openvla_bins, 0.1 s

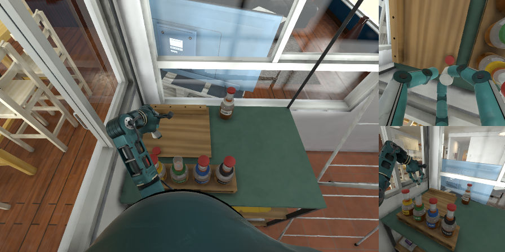R -144 15 761, 11 32 94, -37 89 -26, 22, tips 0 -16 151, 18 10 152, -18 11 152. Base. Head -8 55. Camera 880, 0 -57 -82

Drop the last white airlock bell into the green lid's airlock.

137 137 113 128 132 134 12 128 128 128 128 128 128 128 128 128 128 128 128 128 128
